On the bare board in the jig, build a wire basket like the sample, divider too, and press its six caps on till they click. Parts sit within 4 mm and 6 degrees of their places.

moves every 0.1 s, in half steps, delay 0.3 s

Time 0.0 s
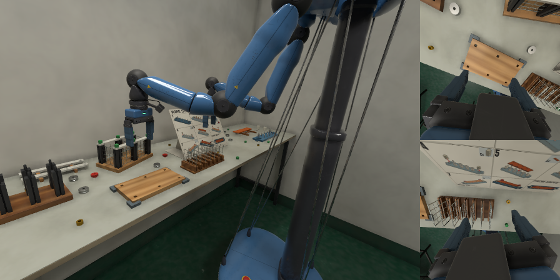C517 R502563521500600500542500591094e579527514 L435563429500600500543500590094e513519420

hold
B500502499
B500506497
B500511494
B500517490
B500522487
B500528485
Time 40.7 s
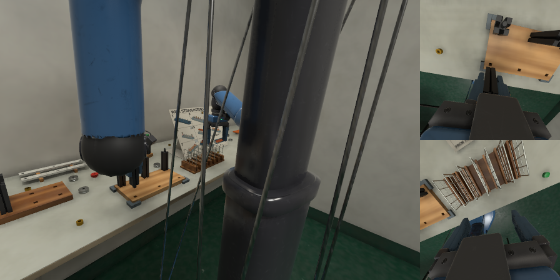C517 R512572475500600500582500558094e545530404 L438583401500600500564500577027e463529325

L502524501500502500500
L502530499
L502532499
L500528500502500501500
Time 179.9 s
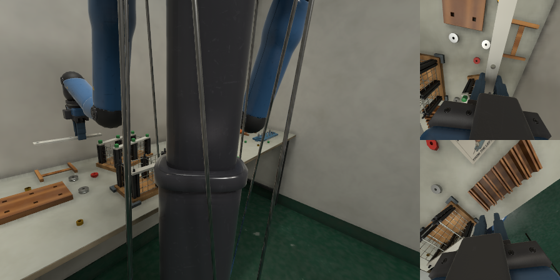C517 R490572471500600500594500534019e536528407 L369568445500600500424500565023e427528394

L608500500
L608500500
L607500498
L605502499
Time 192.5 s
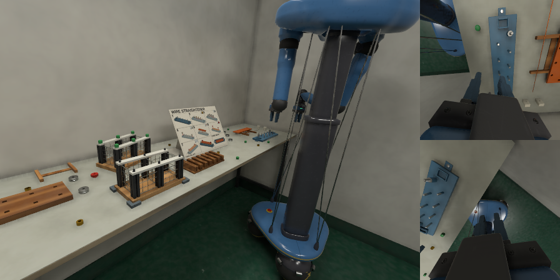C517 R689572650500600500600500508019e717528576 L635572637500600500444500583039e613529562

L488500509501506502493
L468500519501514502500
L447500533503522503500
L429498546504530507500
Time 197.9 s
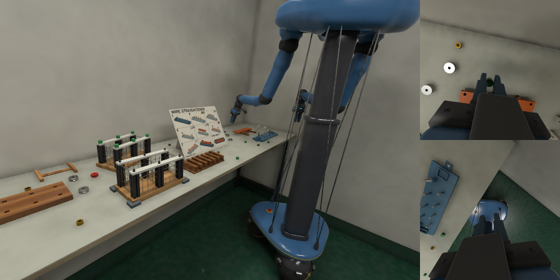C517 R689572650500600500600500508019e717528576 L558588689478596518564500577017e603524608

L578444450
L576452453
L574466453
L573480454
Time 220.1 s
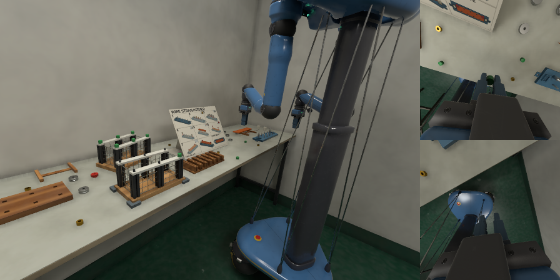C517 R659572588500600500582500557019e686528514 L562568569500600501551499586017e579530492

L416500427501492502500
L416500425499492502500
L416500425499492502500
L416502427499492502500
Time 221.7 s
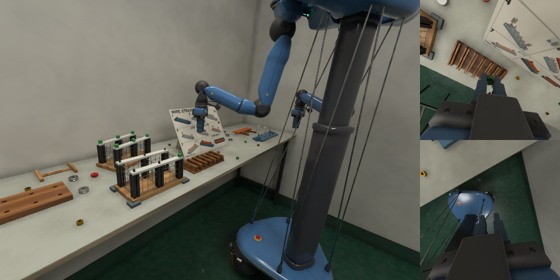C517 R659572588500600500582500557019e686528514 L488568502500600501531499595017e565529497

L429500413498492501500
L431500413499492502500
L432500415499492502500
L441500425
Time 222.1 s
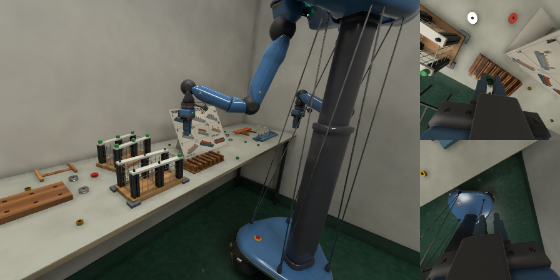C517 R659572588500600500582500557019e686528514 L474568486500600500526499596017e550526492

L450500437500496500500
L462504452500496500500
L473506468499496502500
L485506481
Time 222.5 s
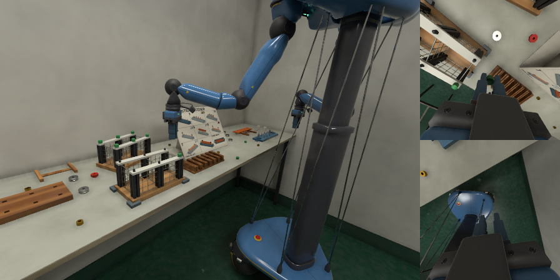C517 R659572588500600500582500557019e686528514 L458568466500600500521500598017e535519485

L494506491
L499506496500500500500
hold
hold
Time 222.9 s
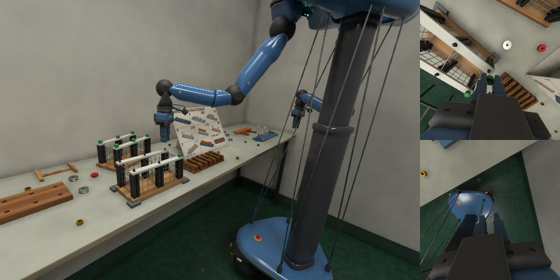C517 R659572588500600500582500557019e686528514 L452570458500600500518500598017e529514481

hold
L501500502
hold
L500500500
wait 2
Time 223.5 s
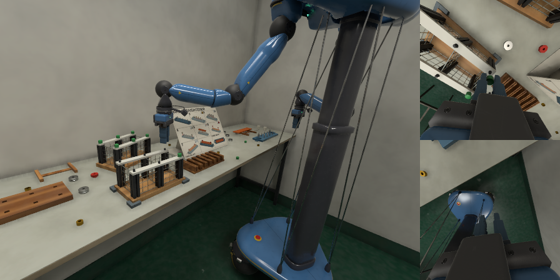C517 R659572588500600500582500557019e686528514 L452571458500600500518500598017e529514481

L500504500
L500510500
L500520500
L502526499
L502526499
L500522500498500501500
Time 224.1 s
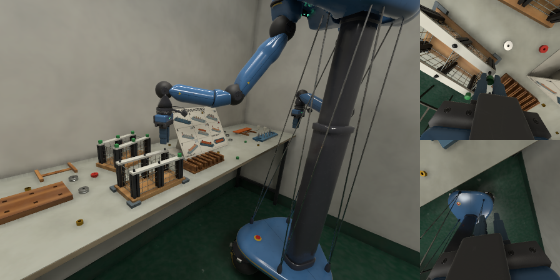C517 R659572588500600500582500557019e686528514 L452572458500600500518500598017e529514481

L500518500
L500516500
L500512500
L500510500
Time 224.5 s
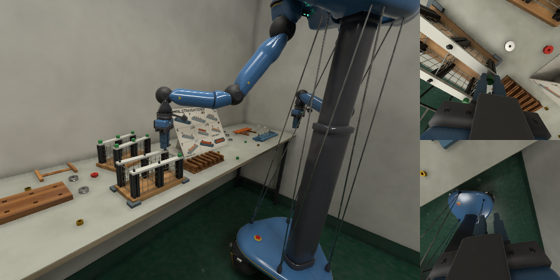C517 R659572588500600500582500557019e686528514 L452577458500600500518500598017e529514481

hold
hold
R498498499 L500508500
L500506500
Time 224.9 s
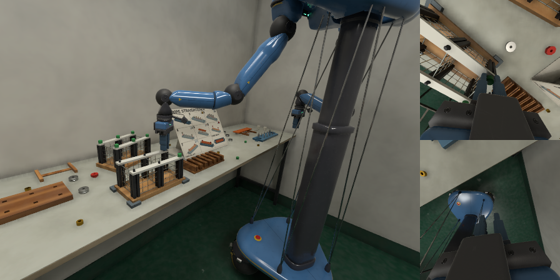C517 R660572588500600500582500557019e686528514 L452579458500600499518501598017e528514481

L501500502
L502496501
L500494500
L499492498
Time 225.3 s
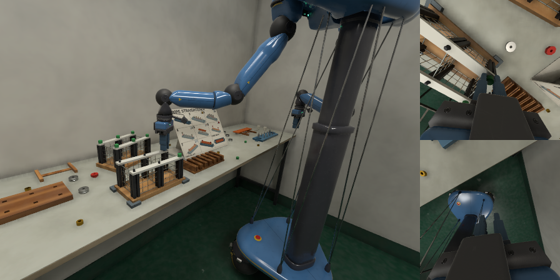C517 R660572588500600500582500557019e686528514 L452579458500600499518501598017e528514481

hold
hold
hold
L500498500
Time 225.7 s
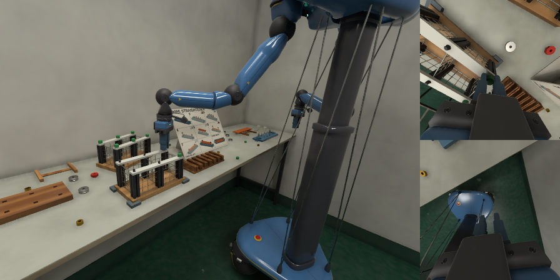C517 R659572588500600500582500557019e686528514 L452579458500600499518501598017e529514481

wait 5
L502498499
hold
hold
L500500500
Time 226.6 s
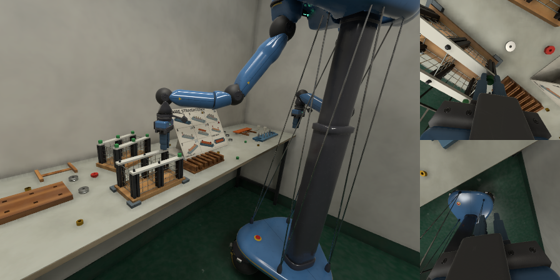C517 R659572588500600500582500557019e686528514 L452578458500600499518501598017e529514481

L500504500
L500506500
L500506500500500500515
hold
hold
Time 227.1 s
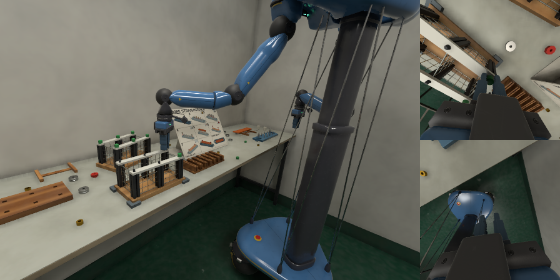C517 R659572588500600500582500557019e686528514 L452579458500600499518501598017e529514481

hold
hold
hold
L502500499
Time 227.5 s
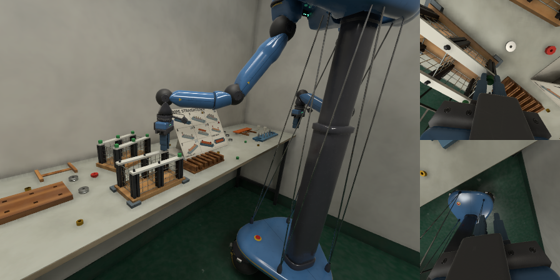C517 R660572588500600500582500557019e686528514 L452579458500600499518501598017e529514481

hold
hold
hold
hold
hold
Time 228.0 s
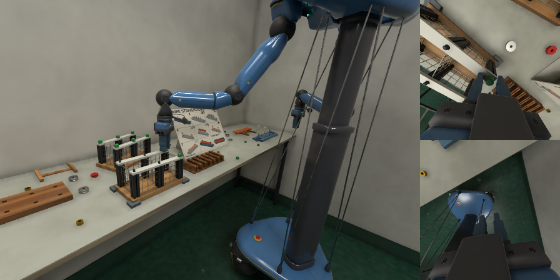C517 R659572588500600500582500557019e686528514 L452580458500600499518501598032e529514481

L498500501
hold
L500500500
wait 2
L500490500
L501480502
L503468505
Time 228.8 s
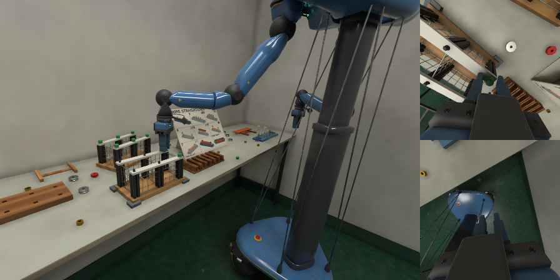C517 R659572588500600500582500557019e686528514 L452580458500600499518501598032e528514481

L511462511
L523464525
L536472540
L548484557
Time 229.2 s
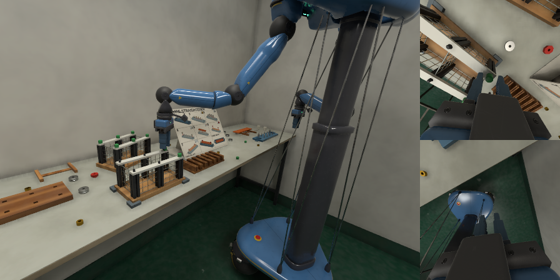C517 R659572588500600500582500557019e686528514 L452576458500600499518501598032e529514481

L561492573
L569498581
L572500582
L574502584
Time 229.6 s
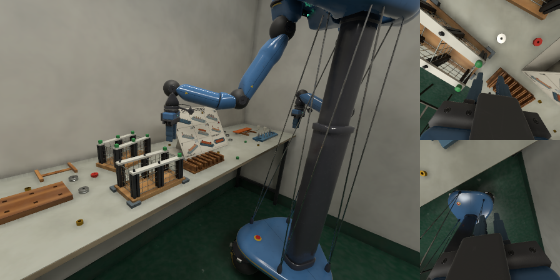C517 R659572588500600500582500557019e686528514 L460570467500600499518501598032e537520486

L574502584
L572502584
L573500586
L573500586
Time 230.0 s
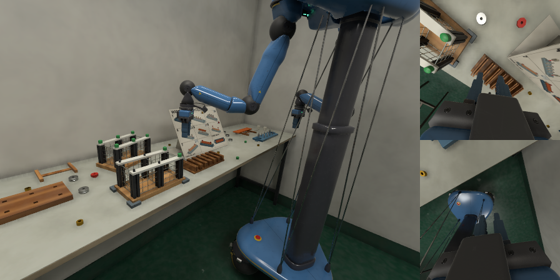C517 R659572588500600500582500557019e686528514 L475569485499600499518501598032e554527493

L572502584
L572502584
L572502584
L573502586
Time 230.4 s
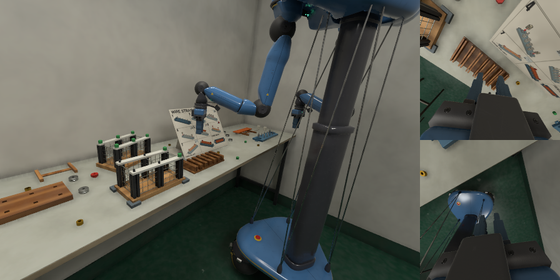C517 R659572588500600500582500557019e686528514 L491569504500600499518501598032e569530497

L573500586
L572500584
L572502584
L573502586
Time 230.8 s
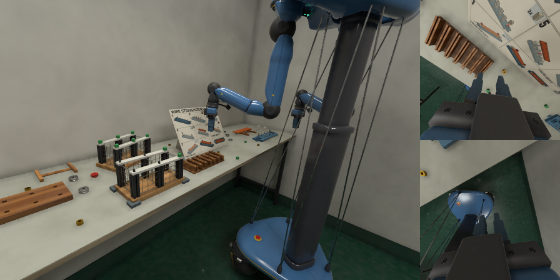C517 R659572588500600500582500557019e686528514 L507569522499600499518501598032e580530495

L573504586
L573510586
L570518585
L570528583
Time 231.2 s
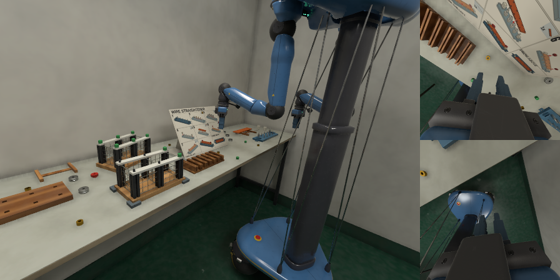C517 R659572588500600500582500557019e686528514 L521569538499600499518502598032e583530492

L569538581
L567542581
L567542581
L567542581
